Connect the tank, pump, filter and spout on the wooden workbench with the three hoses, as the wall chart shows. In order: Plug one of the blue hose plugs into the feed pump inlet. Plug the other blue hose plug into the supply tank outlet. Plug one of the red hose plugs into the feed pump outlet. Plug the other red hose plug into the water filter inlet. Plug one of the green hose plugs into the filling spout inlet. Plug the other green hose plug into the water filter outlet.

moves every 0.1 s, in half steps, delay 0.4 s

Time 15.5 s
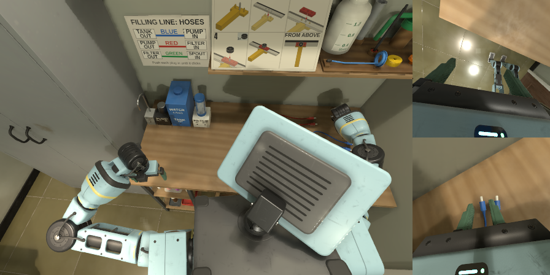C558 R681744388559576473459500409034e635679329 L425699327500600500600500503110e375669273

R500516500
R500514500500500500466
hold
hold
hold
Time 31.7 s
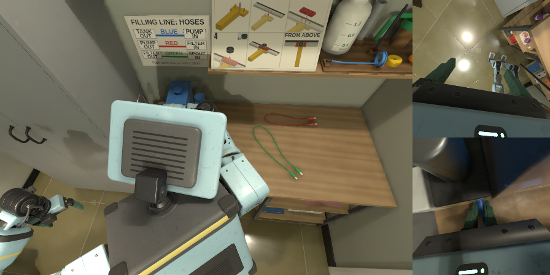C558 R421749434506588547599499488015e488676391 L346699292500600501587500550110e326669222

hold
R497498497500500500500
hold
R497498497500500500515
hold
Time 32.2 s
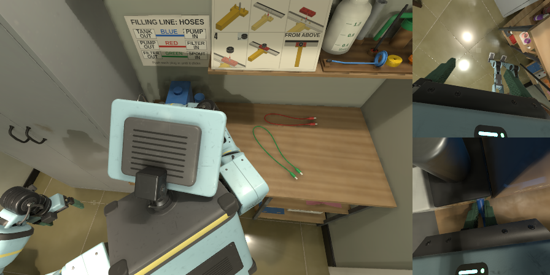C558 R421749434506588548599500488015e489675392 L345699293500600500587500550110e326669222

hold
hold
R501494498
R501472487
R498446476500500500504
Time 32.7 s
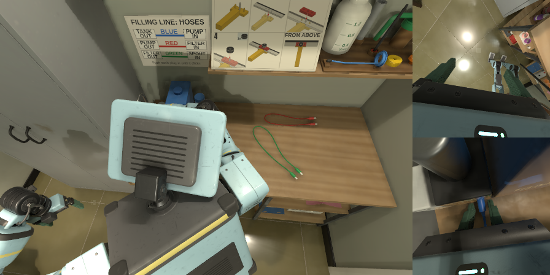C558 R420749433506588548599500488030e488675392 L345699292500600500587500550110e326669222

R495434452
R497436433500504500500e501450498
R510450428502522500500e495460495
R525468433501542498500
R536486444501552498500
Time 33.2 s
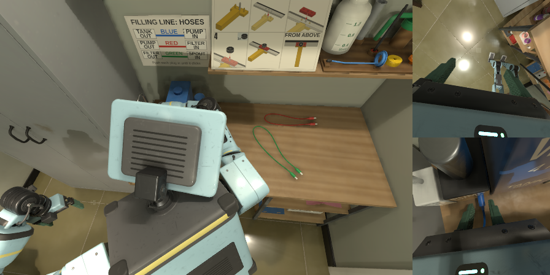C558 R420741429506588548599500488034e490672392 L345699293500600500587500550110e326669222

R541496456503558497500
R543504463503560497500
R544508467503560495500
R544510469501560496500e489510498
R542512470501558496500e491492496
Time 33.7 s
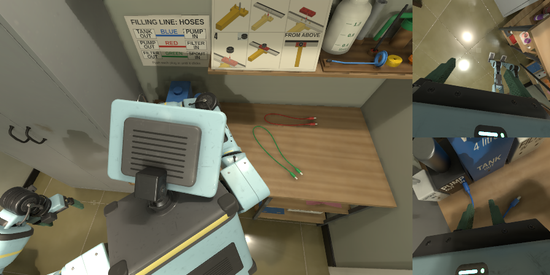C558 R426731412521587545591500458034e489663391 L345699293500600500587500550110e326669222

R542518470503558495500e495492497
R540526468503556495500e493496497
R529542475499542496500e494510499
R515548486500526498500e494520499
R509536494e498520500
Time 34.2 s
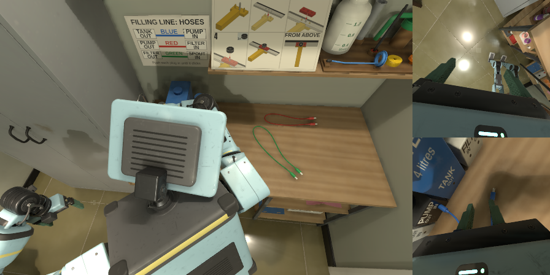C558 R437734403545585529554500416034e487664390 L345699293500600500587500550110e326669222

hold
hold
hold
hold
R510514508498504509500
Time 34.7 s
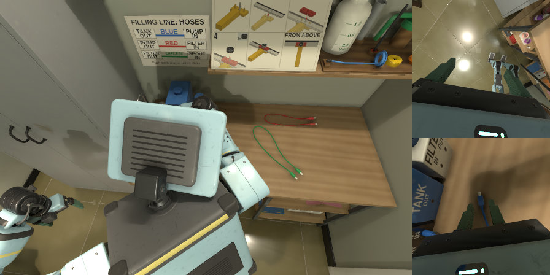C558 R443743399553583516529500404034e485667390 L345699293500600500587500550110e326669222

R520528514496506517500
R519540512495504513500
R510546506497502507500
R502542501
R500530500
R500516500
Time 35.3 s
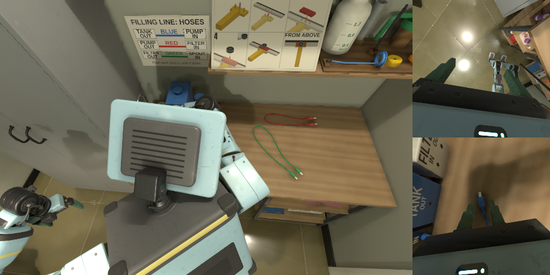C558 R446747401547587513527500404034e492669392 L345699293500600500587500550110e326669222

hold
R500500500500500502467
hold
hold
hold
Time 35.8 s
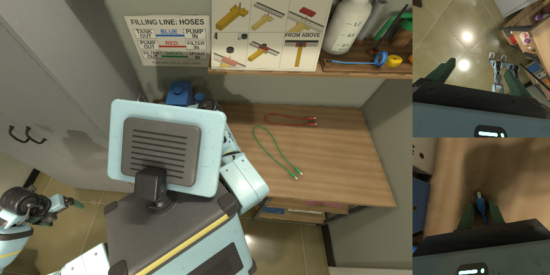C558 R446755401546588512527500404034e491673392 L345699292500600500587500550110e326669222

hold
hold
hold
hold
R500470502500492500500
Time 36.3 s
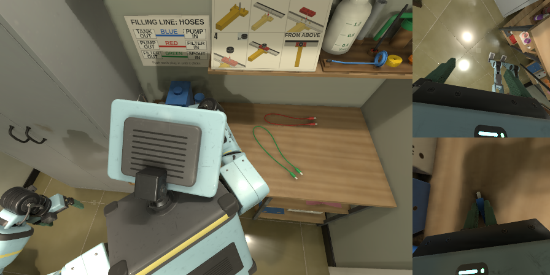C558 R447755401545588513527500404015e492673393 L345699293500600500587500550110e326669222

R500440502500482500500
R498440500500464500500
R498458500500448500500
R496468501500440500500
R494476501498438500500e523468501
R494480501499438502500e525470500
R494482501499440502500
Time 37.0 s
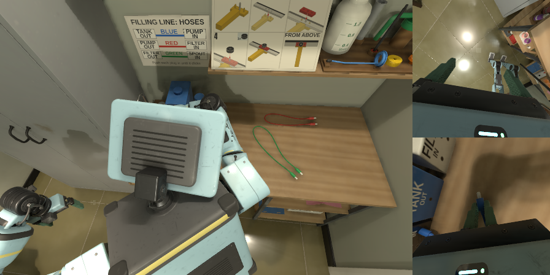C558 R446745401541589521546500411015e494667393 L345699292500600500587500550110e326669222

R493486504499440502500
R490492511498440500500
R485508526498446500500
R481524543500456500500
R481538558500474502500
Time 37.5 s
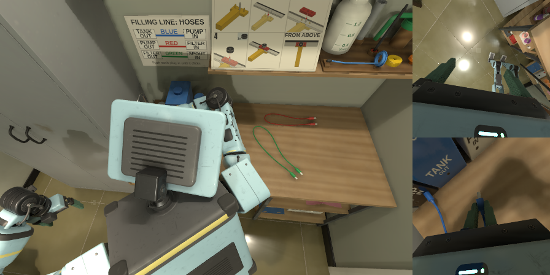C558 R445738401522589539587500451015e501659393 L345699292500600500587500550110e326669222

R484542563
R490536556e490522502
R493526543500500500500e490512500
R497514523
hold
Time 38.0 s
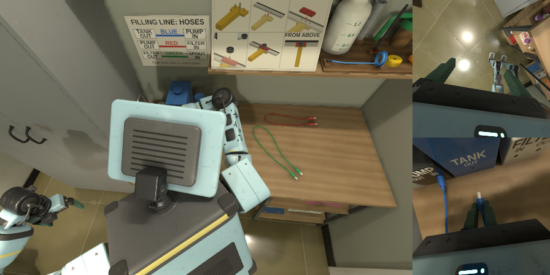C558 R440744412506590544599500487015e507661394 L345699293500600500587500550110e326669222

hold
R500500500
hold
hold
hold
hold
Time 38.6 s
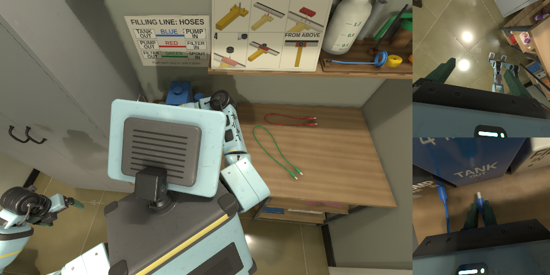C558 R439749420506590544599500487015e505665395 L345699293500600500587500550110e326669222

R509500510502500500500
R515498519504498499500
R513498522
R506500519
R503500520
R503500520
R503500522
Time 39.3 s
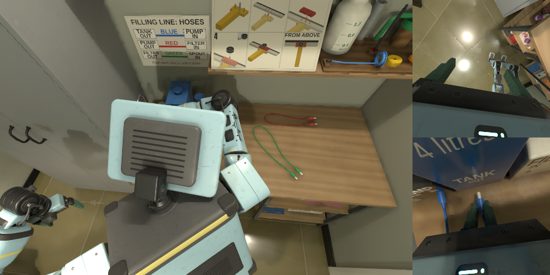C558 R441749423506589546599500488015e507665395 L345699293500600500587500550110e326669222

R503500522
R500496518
hold
hold
R500498516504500501500
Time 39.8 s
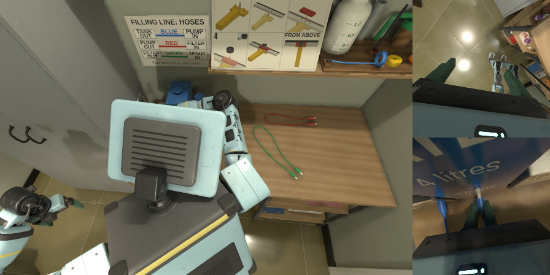C558 R442749428506589545599499488015e508665395 L345699292500600500587500550110e326669222

R502498524
R501498533506500501500
R502498536
R501498531
hold
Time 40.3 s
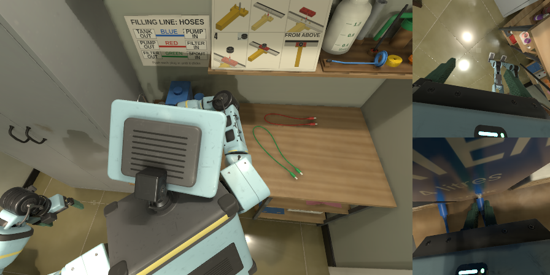C558 R442749429506590544599500488015e508666395 L345699292500600501587500550110e326669222

hold
hold
R501498522506500501500
R499498513504500501500
R499496504502500501500
R497496497
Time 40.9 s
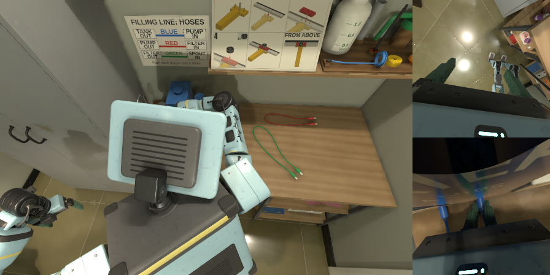C558 R443749430506590544599499488015e508666395 L345699292500600501587500550110e326669222

R497496497500500502500
hold
hold
hold
R497496497500500500516
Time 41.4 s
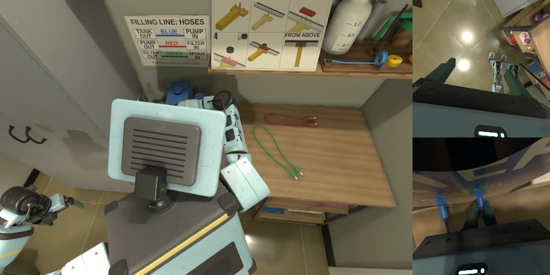C558 R443749430506590544599500488015e509666395 L345699293500600500587500550110e326669222

hold
hold
hold
R501498498
R501472487
R498444472502500500503
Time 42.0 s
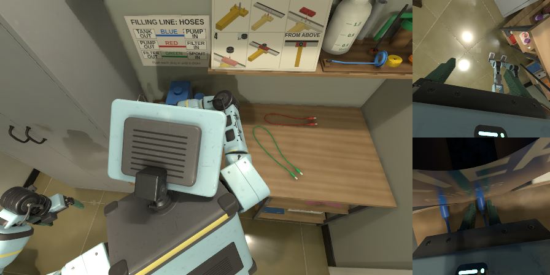C558 R442748430505590544599500487031e508666395 L345699293500600500587500550110e326669222

R496430448e511452493
R500434428e508452492
R526444426500506498500e525458492
R559456437501512498500e546468494
R586474453504516499500e566482491
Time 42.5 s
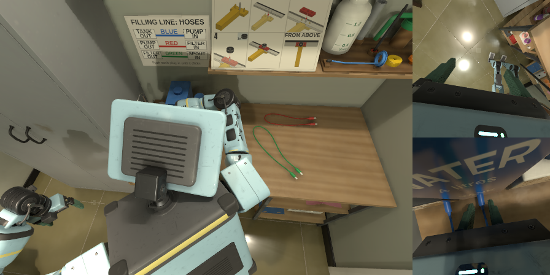C558 R442742427505589545599500488034e510662395 L345699293500600500587500550110e326669222

R601488468506518499500e578490490
R609496475505518497500e583496487
R610494477503518497500
R610494477503520497500
R610496477505520497500
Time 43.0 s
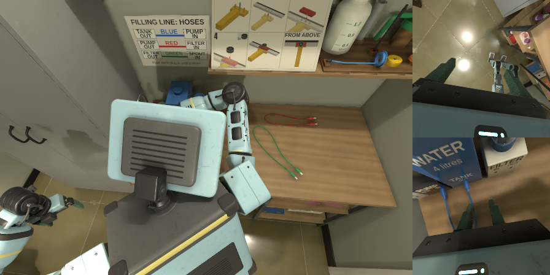C558 R453728409509588546598501481034e520652393 L345699293500600500587500550110e326669222

R608496477506520499500
R610496479503520497500e607544457
R612496486503520497500e608552444
R611498493503520497500e603552431
R609502499503520497500e596560420
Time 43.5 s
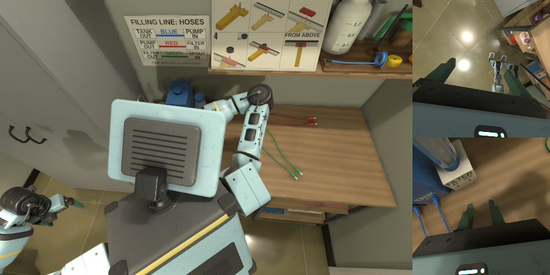C558 R482727403518586548593500464034e545654387 L345699293500600500587500550110e326669222

R609502508503520497500
R608504516501518498500
R608506522501518498500
R605506529501520498500e545540420
R604506531500520500500
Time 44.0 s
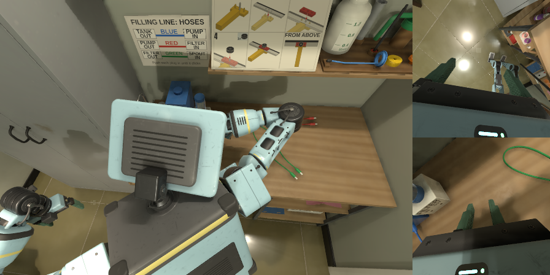C558 R513726400528584546585501447034e574668370 L345699293500600500587500550110e326669222

R604508531500518500500
R604508531502518500500
R604508531502518500500e513520452
R604508531500518500500e508522463
R604506531500520500500e506512474
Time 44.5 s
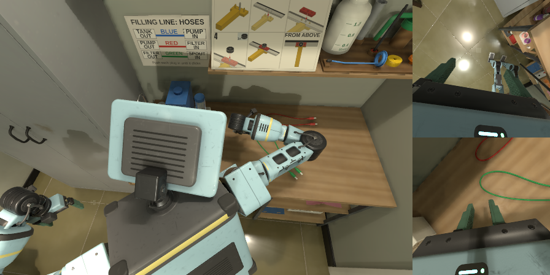C558 R543727406537583541574500433034e590682346 L345699293500600500587500550110e326669222

R604506531500520500500e504506483
R602506532501518498500e501504494
R602508532501518498500e500498500
R602508532500518500500e499500504
R602506532502518500500e497498513
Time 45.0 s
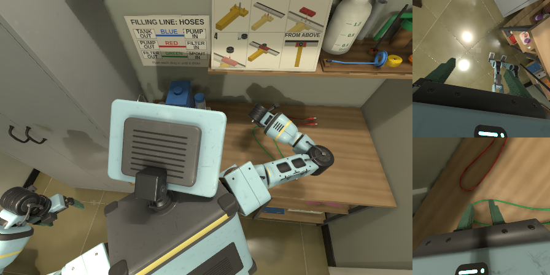C558 R574730415544584533560500420034e594687333 L345699293500600500587500550110e326669222

R602508532502518500500e495490524
R602508532500518500500e493488530
R600508532500518500500e489486542
R600508534502518500500e486482544
R596516533502518500500e481476558
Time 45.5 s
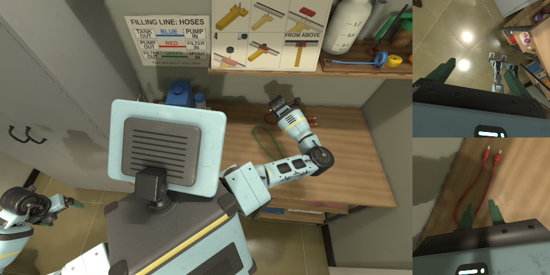C558 R600732423549583525546500411034e593687334 L345699293500600500587500550110e326669222

R585526530500516500500e474472564
R556540522501510498500
R528546514501504498500
R510532506
hold
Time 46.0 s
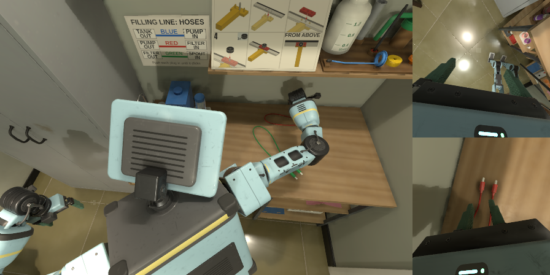C558 R631736432552584515528500404034e588681350 L345699292500600500587500550110e326669222

hold
R498500500
hold
hold
hold
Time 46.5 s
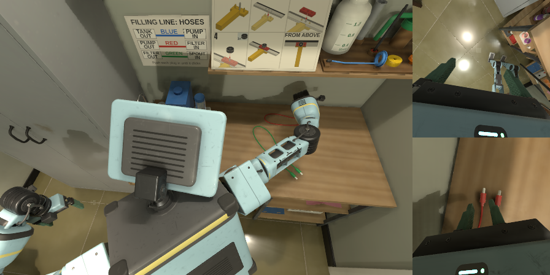C558 R637743434554583514525500403034e586679355 L345699293500600500587500550110e326669222

R517508502501518496500
R531516503502536489500
R531522503501536487500e440502580
R525530502500528490500e435532573
R516540498501518494500e447548555
R504544501e463548533
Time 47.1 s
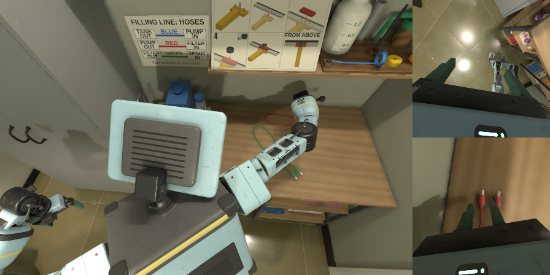C558 R640744434557582509516500401034e584678357 L345699292500600500587500550110e326669222

R501534498e479536517
R502522500e486528511
R502512500
R500512500498500500466
hold
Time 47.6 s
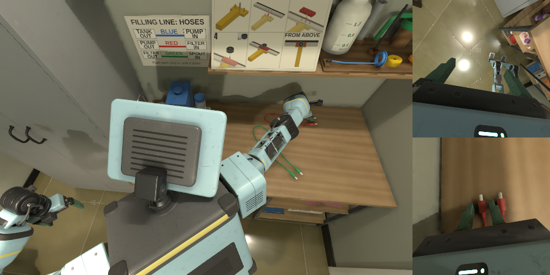C558 R644754435563578500499500400034e569686374 L345699293500600500587500550110e326668221

hold
hold
hold
hold
hold
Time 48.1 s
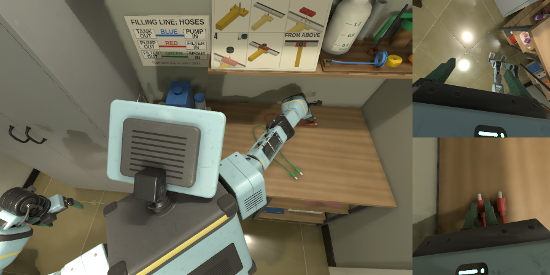C558 R644754434563578499499500400015e567689375 L345699292500600500587500550110e326669222

hold
R500478502
R499448502500498502500
R494438491500494500500
R480448486502488500500
R476452487501484498500
R472454484500480498500
R462454478500476498500e548500417 Le498500500
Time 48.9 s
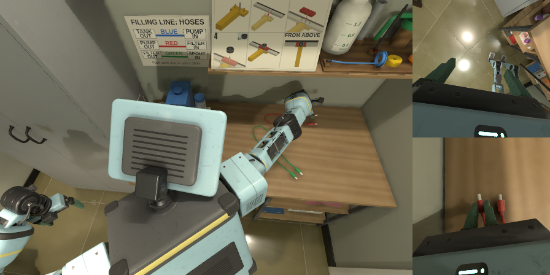C558 R643747435562578500500500400015e572681372 L346699293500600500587500550110e326669222

R455450474501472498500
R448444469501466498500
R438438463499460496500
R430430457499456496500
R426428456501454498500
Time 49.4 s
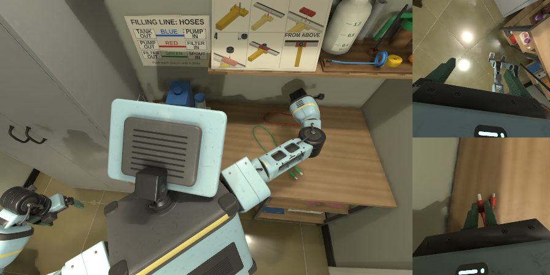C558 R635734430562577512518500402015e588677350 L345699293500600500587500550110e326669222

R426428458501454498500e512504417
R426430458499454496500e507506422
R422432456500454498500e503504432
R419432461501454498500e501502440
R412436467501454498500e499504453
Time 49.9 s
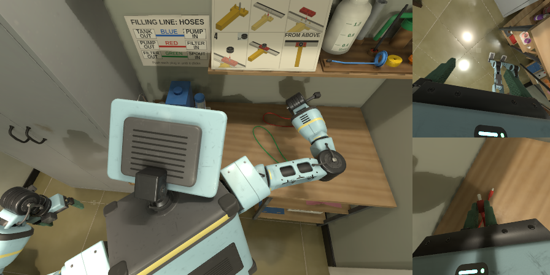C558 R615714418553575539558501418015e597678321 L345699292500600500587500550110e326669222

R407440472501454498500e497502470
R401446480503454497500e498506482
R394450488503456497500e500504500
R390456497504458499500e502500516
R388464505504460499500e503496530
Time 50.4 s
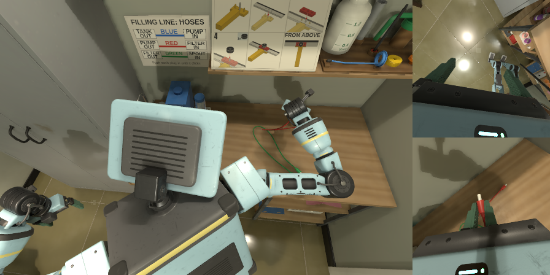C558 R595697409536573557584500446015e597679308 L345699292500600500587500550110e326669222

R388468512506462499500e502498545
R385472516506462499500e501496557
R387476518506464501500e498492562
R387474518506466501500e495488569
R385474518508466500500e492484572
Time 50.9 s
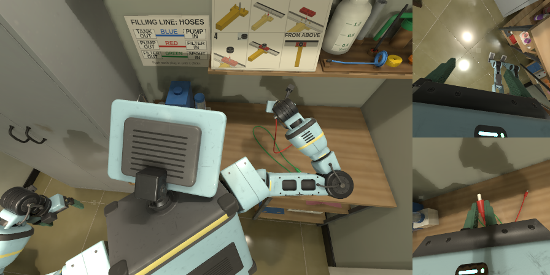C558 R562684408510569571599500486015e597679312 L345699293500600500587500550110e326670222

R387476518506466501500e489484575
R387474516507466503500e483486578
R387474516507466503500e479486579
R415482514505472503500
R459490508502486501500
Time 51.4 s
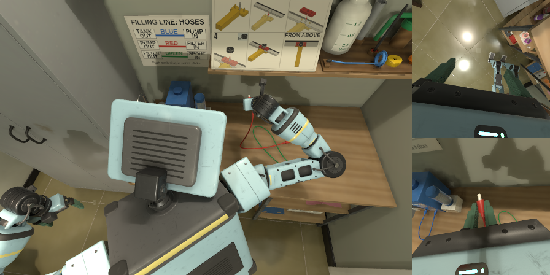C558 R534678412489565575599500515015e596677327 L345699293500600500587500550110e326670222

hold
R501500498
hold
hold
hold
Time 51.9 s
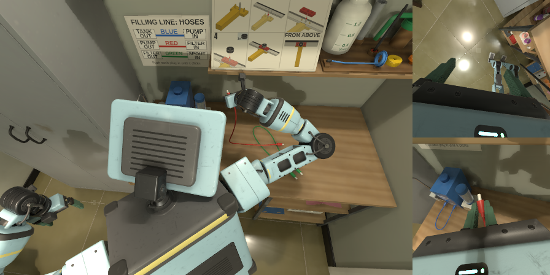C558 R513673415471562573593500537015e591673344 L345699293500600500587500550110e326670222

hold
B500502497
B501506493
B502511488
B503516483
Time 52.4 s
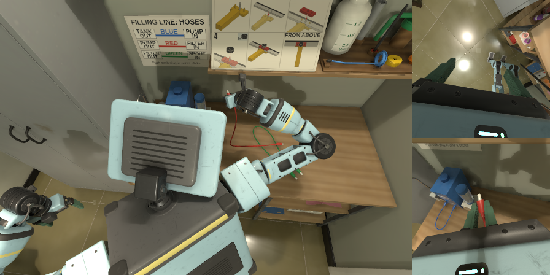C558 R513673415471562573593500536015e591673344 L345699293500600500587500550110e326670222

B504521478
B504524474
B505527470
B506530467
B506532465
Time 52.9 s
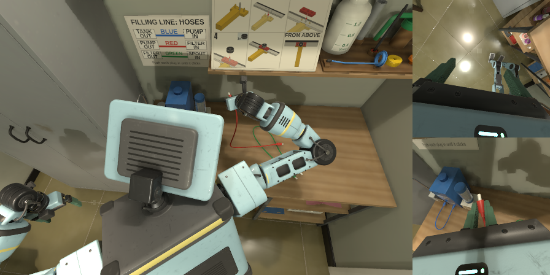C558 R515673410475562575595500532015e589673335 L340699297500600500589500545110e317670227

B506534463
B507536461
B507537459
B507537459
B507537460
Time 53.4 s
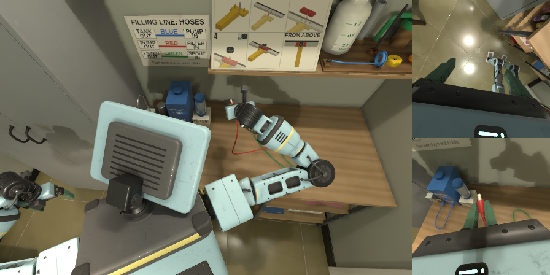C558 R516673399484562577598500521015e582673318 L330699306500600500594500535110e302670238

B507536461
B507534463
B507532465
B506529468
B505525471
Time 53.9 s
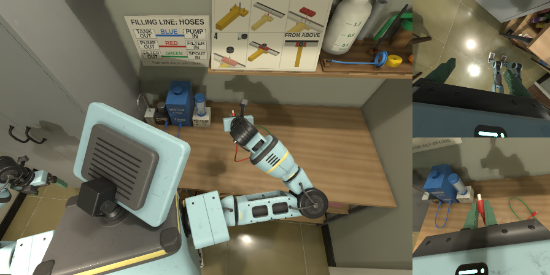C558 R515673382497562579600500504015e566673289 L316699322500600500598500519110e275670262

B504522475
B503519480
B502515484
B502510489
B501505494
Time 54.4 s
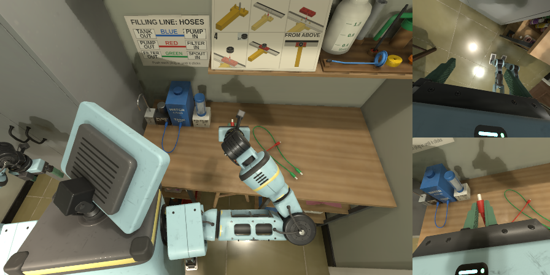C558 R514673372506562579600500493015e555673275 L309699334500600500600500508110e263670277

hold
hold
hold
hold
hold
